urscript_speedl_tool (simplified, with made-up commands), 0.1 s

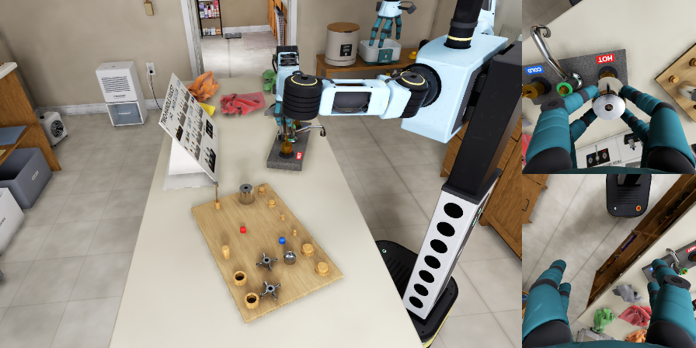R 451 399 1337, 0 100 0, -70 0 -71, 112, tips 19 -66 131, 19 66 131, -19 66 131, -19 -66 131. L 68 586 1081, 0 100 -1, -38 -1 -93, 30, tips 19 23 130, 19 -23 131, -19 -23 131, -19 23 131. Base. Camera 767, -2 61 80, 100 4 0

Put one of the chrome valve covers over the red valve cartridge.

right: speedl(in_tool([0.000, 0.000, 0.000, 0.00, 0.00, 0.00]), a=5)
right: rq_move(0)
right: set_thumb([0.000, 0.000, 0.000])
right: set_index([0.000, 0.000, 0.000])
right: set_middle([0.000, 0.000, 0.000])
right: set_ring([0.000, 0.000, 0.000])
left: speedl(in_tool([0.000, -0.001, 0.006, 0.00, 0.00, 0.00]), a=5)
left: rq_move(220)
left: set_thumb([0.000, 0.000, 0.000])
left: set_index([0.000, 0.000, 0.000])
left: set_middle([0.000, 0.000, 0.000])
left: set_ring([0.000, 0.000, 0.000])
set_base([0.000, 0.000, 0.00])
